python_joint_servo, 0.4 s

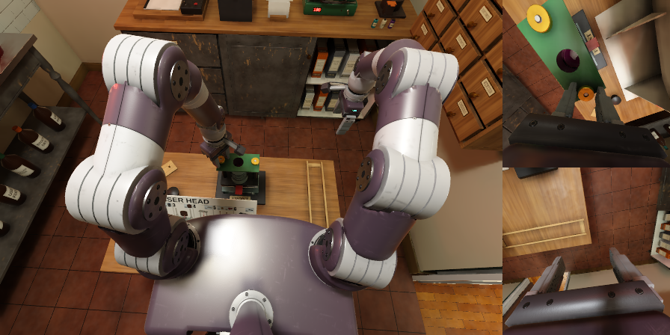R joints 12 32 28 69 0 50 78, 523 -283 312, 0 0 -100, 100 0 0, 83. L joints -11 15 38 106 0 21 62, 375 128 260, 0 0 -100, -78 62 0, 37. Torso joints 838. Base. Head 3 63. Camera 6 2 934, 45 2 -89, 5 -100 0
right.servo_j([0.203, 0.563, 0.493, 1.209, 0.003, 0.874, 1.362])
right.gripper.move(0.083)
left.servo_j([-0.190, 0.253, 0.671, 1.842, 0.007, 0.375, 1.081])
left.gripper.move(0.037)
torso.move(0.838)
base.move(0.000, 0.000, 0.000)
head.move(0.051, 1.099)

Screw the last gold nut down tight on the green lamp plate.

left.servo_j([-0.187, 0.255, 0.665, 1.850, 0.016, 0.367, 1.962])
head.move(0.050, 1.097)
